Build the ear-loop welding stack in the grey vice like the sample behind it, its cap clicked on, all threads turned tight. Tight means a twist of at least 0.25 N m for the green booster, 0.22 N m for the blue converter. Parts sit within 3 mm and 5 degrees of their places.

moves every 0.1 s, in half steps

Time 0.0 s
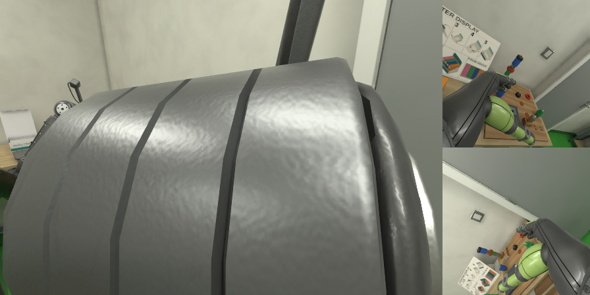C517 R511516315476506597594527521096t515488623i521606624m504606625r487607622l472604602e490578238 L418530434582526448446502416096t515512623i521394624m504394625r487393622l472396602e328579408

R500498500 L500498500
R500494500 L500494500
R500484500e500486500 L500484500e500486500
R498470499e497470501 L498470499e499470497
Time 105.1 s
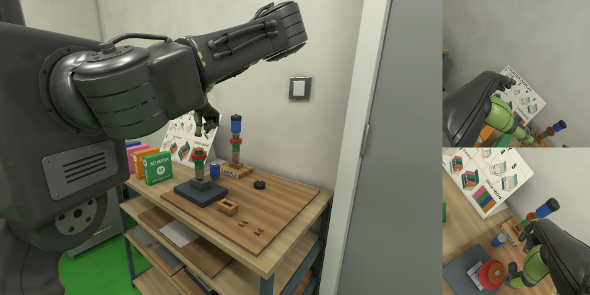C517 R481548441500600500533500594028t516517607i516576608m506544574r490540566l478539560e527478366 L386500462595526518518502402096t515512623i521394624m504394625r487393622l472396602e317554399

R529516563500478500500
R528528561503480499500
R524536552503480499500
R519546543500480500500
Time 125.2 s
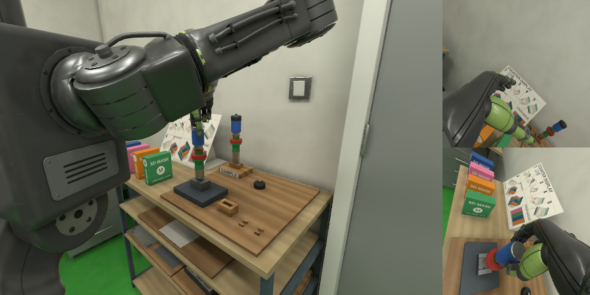C517 R476541431500600500475500597039t515519624i524573626m506573625r490540566l479540559e533472353 L386500462595526518518502402096t515512623i521394624m504394625r487393622l472396602e317554399

R500500496499574502500t502530491i498485496m499486495e481500535
R499498497501590503500t503527493i498486497m499487496r500500497
R499498497502600501500t504526493i498485497m499486496r500500497l500500498
R501500498500606500500t504524494i499486497m500488497l500500498
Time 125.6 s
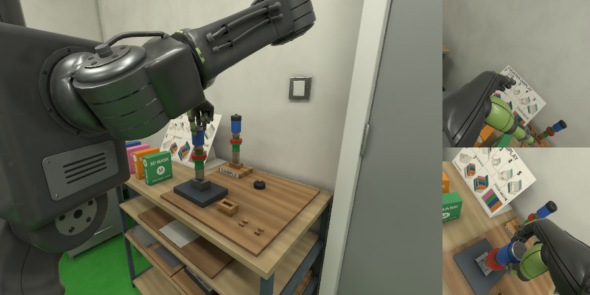C517 R476542430499600500537500593036t514521624i524572625m506572625r490540562l479540556e526470362 L386500461595526518518502402096t515512623i521394624m504394625r487393622l472396602e317554399

R499500497500610500500t504521495i499488498m500489497r500500497l500501498
R500500496500610500500t503518496i499490498m500491498r500501497l501501498e420486572
R500502496499610502500t502515497i498492498m500493498l501501498e416486562
R500502496499612502500t502513497i498493498m500494498r500501497l500501498
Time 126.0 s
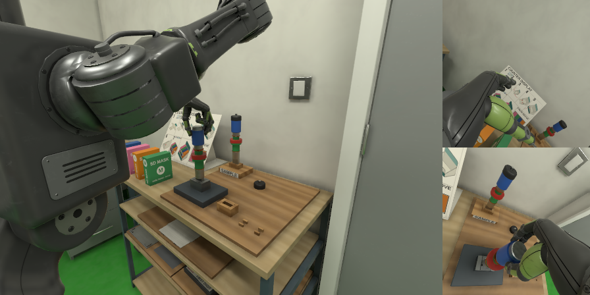C517 R476542430500600501589500545036t515521624i524572626m506572625r490540559l479541554e509466377 L385500462595526518518502402096t515512623i521394624m504394625r487393622l472396602e317554399

R500500496499610502500t502511498i499493499m500495499l500500498
R501500498499610502500r500501498l500501498
R501500498499610502500t502516497i499491498m500493498e457528539
R501500498499610502500t502517497m500492498r500502499
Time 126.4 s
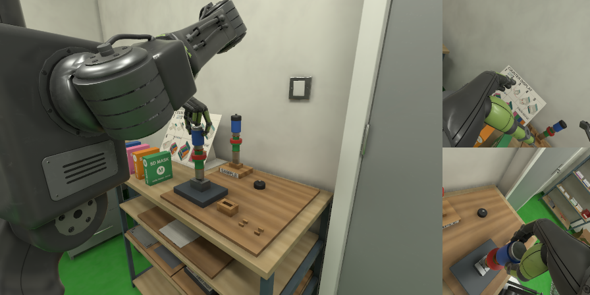C517 R476542431500600500590500455037t515520624i524572626m506572625r490541556l478542551e498471386 L385500462595526518518502402096t515512623i521394624m504394625r487393622l472396602e317554399

R501500498499610502500t502516497
R501500498502606501500t502512498i499493499m500495499
R501500498502586501500t501504500i500498500m500498500r500499500
R503500499502562501500t500499500i500501500m500501500
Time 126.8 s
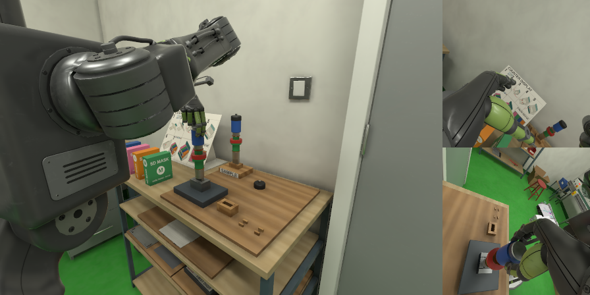C517 R475541431500600500535500406037t515520624i524573625m506573625r490543556l478542551e497478389 L385500462595526518518502402096t515512623i521394624m504394625r487393622l472396602e317554399

R503500499500534500500t500497500i500503500m500503500
R501500498t500495500i500505500m500505500
Rt500493500i500508500m500507500r500499502l500498504
Rt500496500i500506500r500499506l500499503
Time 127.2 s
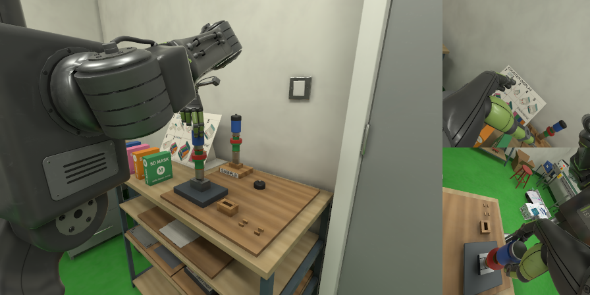C517 R475542431501600499520499402048t515515624i524578625m506578625r490541556l478542552e497479390 L385500462595526518518502402096t515512623i521394624m504394625r487393622l472396602e317554399

Ri500503500m500503500r500499505l501498506
R502498496502488501500l500499503
R502498496502466501500r500500505l500500503e491486500
R502498496500438500500l500500502
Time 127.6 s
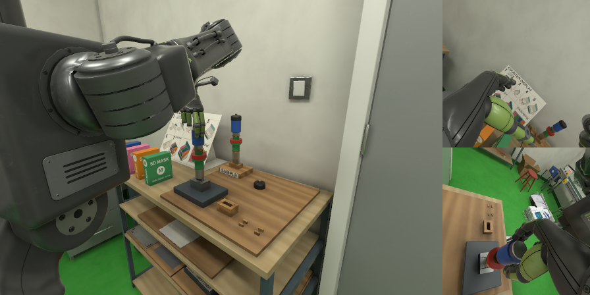C517 R476542431500600500531500405052t515513624i524581625m506581625r491540562l478540557e497478389 L386500462595526518518502402096t515512623i521394624m504394625r487393622l472396602e317554399

R500496496500410500500
R498498495500396500500
R501498494501392498500l500500501
R503498495501392498500e521464470
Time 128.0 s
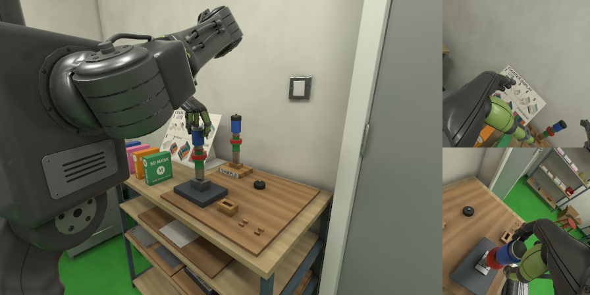C517 R475542431500600500587500451052t515513624i524581625m506581625r491540566l478540558e498472386 L385500462595525518518502402096t515512623i521394624m504394625r487393622l472396602e317554399

R502498496500390500500
R502498496498392499500l500499501
R502496496501392498500
R502498496501392498500
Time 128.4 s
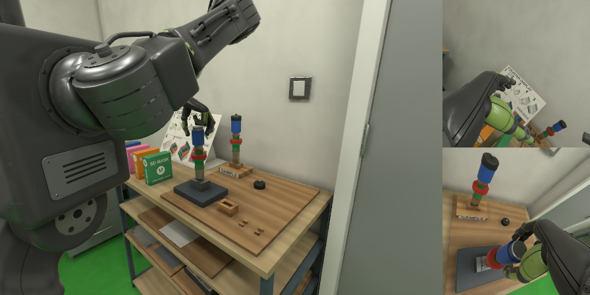C517 R476542430500600500595500530052t515513624i524581625m506581625r490540566l478539560e508466377 L385500461595526518518502402096t515512623i521394624m504394625r487393622l472396602e317554399

R501498498500390500500l501500500
R501498498500392500500e575510432
R504496497501392498500
R504496497501396498500t500505500i500495500m500495500
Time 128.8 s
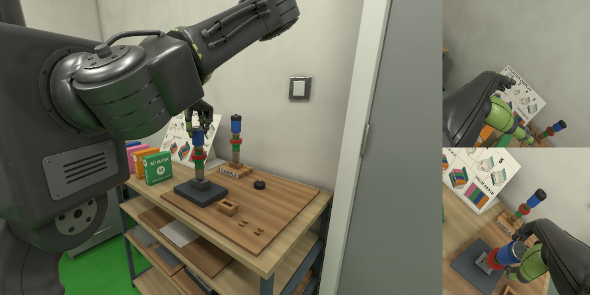C517 R476542430500600500542500591052t515513624i524581625m506581625r491540566l479539560e524468363 L386500461595526518518502402096t515512623i521394624m504394625r487393622l472396602e317554399

R503498499500406500500e551524440
R502498501500414500500t500505500i500495500m500495500
R502498501500428500500t500504500i500495500m500495500
R503498499500448500500t500504500i500495500m500495500e516514481
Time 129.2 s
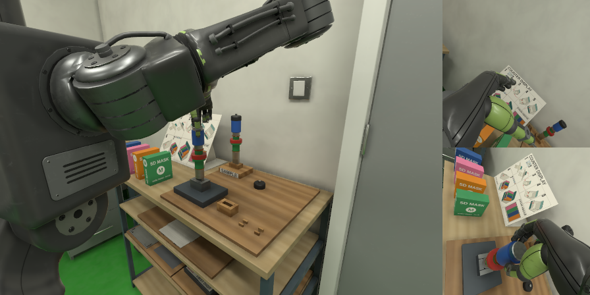C517 R475541430500600500479500598041t515518624i524575626m506575625r491540566l479539560e533474353 L386500461595526518518502402096t515512623i521394624m504394625r487393622l472396602e317554399

R501498498500490500500t500504500
R501498498500534500500t501513498i499494499m500495498r500500499l500500499e482472509
R500498496499564502500t502526493i498488497m500489496r500500497l500500497
R500498496502578501500t503530491i498486496m500486495
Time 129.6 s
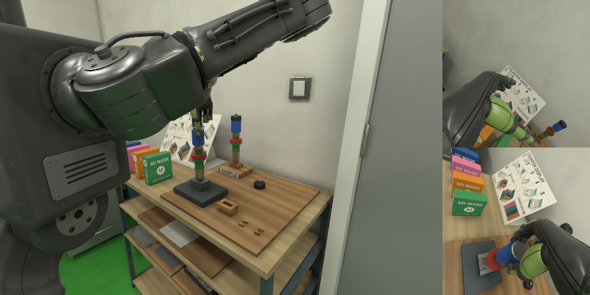C517 R476542430500600499495501600037t514521624i524572625m506573625r491540565l479539559e530470355 L386500461595526518518502402096t515512623i521394624m504394625r487393622l472396602e317554399

R499498497502588501500t503522494i498489497m500489496r500500497l501500497e449466551
R501498498499600502500t503518496i498490498m500490497r499500497l501501497
R501500498499608502500t503517496i498491498m499492497
R499500497500610500500t502515497i499492499r500500497l500500498e416480572
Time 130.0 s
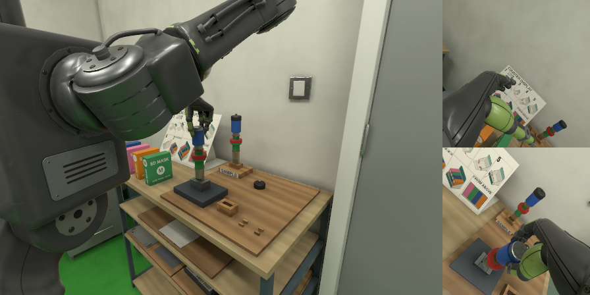C517 R476542430499600500562501578036t515521624i524572625m506573625r490540561l479540555e518464367 L385500461595526518518502402096t515512623i521394624m504394625r487393622l472396602e317554399

R500500496500610500500t502514497i499493499m500493498r500501497l500500498
R500500496500610500500t502513497m500494498l500500498
R500500496499612502500r500501498l500501498
R499500497499610502500r500501498e443520548
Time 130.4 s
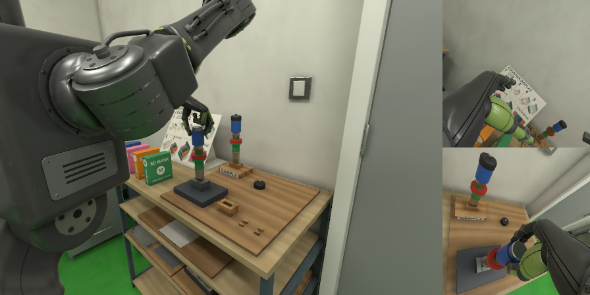C517 R476542430500600500600500507037t515521624i524573625m506573625r490541558l479540552e502464380 L385500462595526518518502402096t515512623i521394624m504394625r487393622l472396602e317554399

R501500498499610502500t501515497i499492498m500493498l500501499
R501500498500608500500t501517496i499491498m500492498r499501499l500501499
R501498498502608501500t501518496m500491498r499501499
R501498498502608501500t502519496i498490498
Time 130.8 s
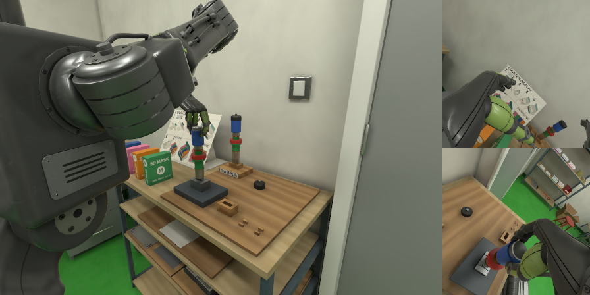C517 R475542431500600500573500432036t514521624i524572625m506573625r490542556l478541551e494471387 L385500462595526518518502402096t515512623i521394624m504394625r487393622l472396602e317554399

R503500499499598502500t501510498i499495499m500495499e495530515
R503500499499578502500t500501500i500499500m500499500
R501498498502552501500t500498500i500502500m500502500r501499500
Rt501496500i500504500m500504500
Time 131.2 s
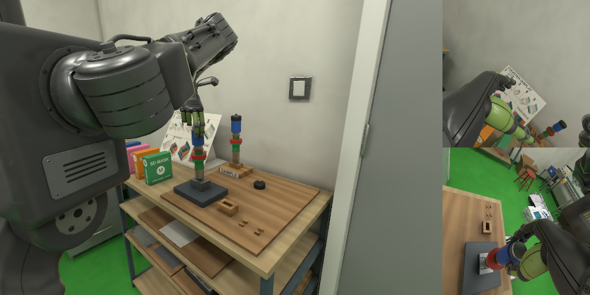C517 R476542431500600499522499403039t514519624i524573625m506574625r490542556l478542551e495476389 L385500461595526518518502402096t515512623i521394624m504394625r487393622l472396602e317554399

R501498498502504501500t501494500i500507500m500507500r500499502l500499501
Rt501494500i500507500m500506500r500498503l500499503
R502498496500500500500i500504500m500503500r500499506l500499503
R502498496500498500500l501498506
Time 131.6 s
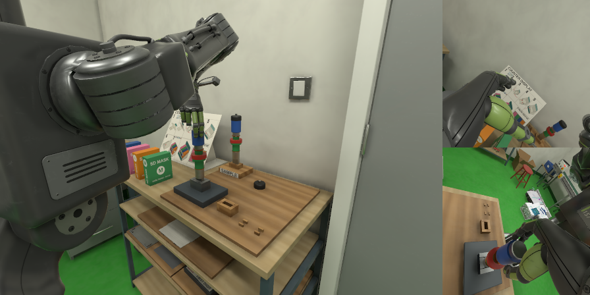C517 R475542431500600500520500402052t515513624i524581625m506581625r490540559l478540553e495476389 L385500462595526518518502402096t515512623i521394624m504394625r487393622l472396602e317554399

R502498496500480500500r500500503l500500503
R500498496500454500500r500500502l500500503
R500498496501426498500r500500502l500500502
R500498496501404498500
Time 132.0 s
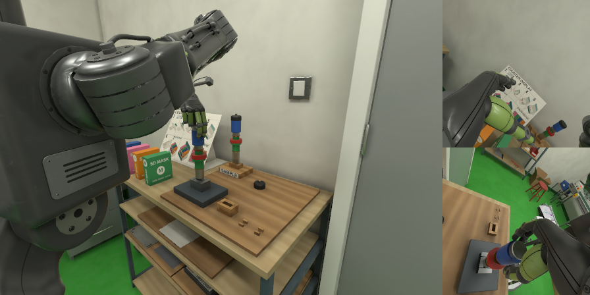C517 R475542431500600500551500414053t515513624i524581625m506580625r490540563l478540558e494473389 L385500462595526518518502402096t515512623i521394624m504394625r487393622l472396602e317554399

R500498496500394500500r500500502
R501498494500392500500r500500502l501500501e515464474
R503498495501392498500
R502498496501390498500
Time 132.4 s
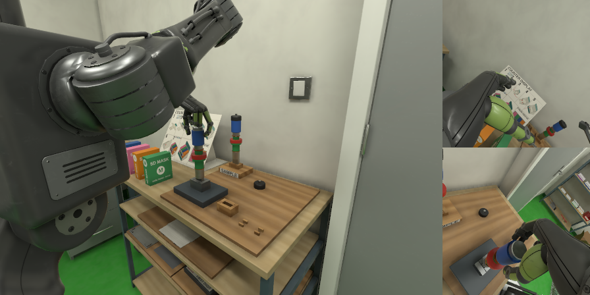C517 R476542430500600500597500477053t515513624i524581625m506580625r490540566l479539559e498466383 L385500461595526518518502402096t515512623i521394624m504394625r487393622l472396602e317554399

R502498496500390500500
R502498496500392500500e556482449
R501498498500392500500
R501496498501392498500
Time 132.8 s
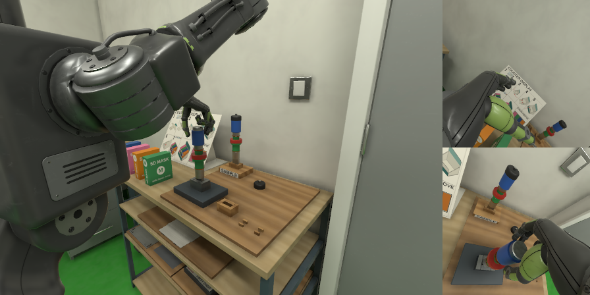C517 R476542430499600500583501556053t515513624i524581625m506580625r490540566l479539559e511462372 L385500461595526518518502402096t515512623i521394624m504394625r487393622l472396602e317554399

R502496496501392498500
R504498497501392498500t500505500i499495500m500495500e576524430
R503498499500400500500
R503498499500408500500t500505500i500495500m500495500e546520447
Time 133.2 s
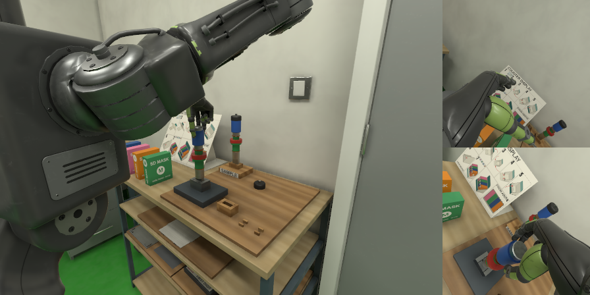C517 R475542430500600500526500597048t515515624i524579625m506578625r490540566l479539559e527467358 L386500461595526518518502402096t515512623i521394624m504394625r487393622l472396602e317554399

R503498499500420500500t500504500i500495500m500495500
R503498499500434500500t500504500i500495500
R503498499500462500500
R501498498500508500500t500504500
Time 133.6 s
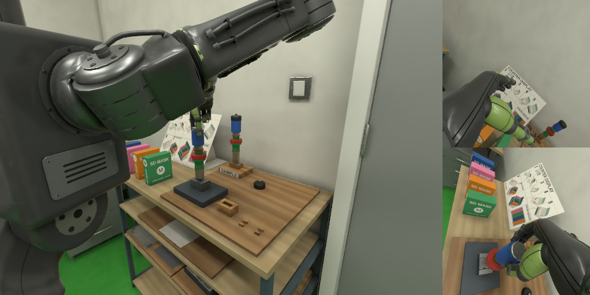C517 R476542431500600500470500595039t515519624i524573626m506573625r490540566l479539559e532471352 L386500461595526518518502402096t515512623i521394624m504394625r487393622l472396602e317554399

R499500497500550500500t501519496i499491498m500492497r500500498l500500498
R500500496500576500500t503532490i498485496m500485494r500500497e482498533
R501498498502588501500i498485496l500500497
R501500498502598501500t503529491i498484496m500484495r500500497
